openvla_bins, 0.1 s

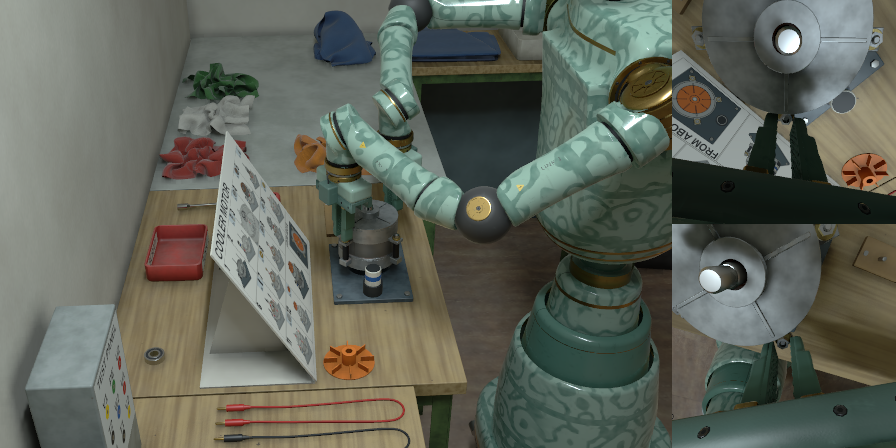R 114 -43 1621, 2 85 53, -58 -42 70, 14. L 13 14 1529, -1 84 54, 58 44 -69, 14. Base. Camera 946, -1 -85 -53

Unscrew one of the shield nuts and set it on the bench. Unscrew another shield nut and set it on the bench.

128 128 127 128 135 132 33 128 128 128 127 137 133 33 128 128 128
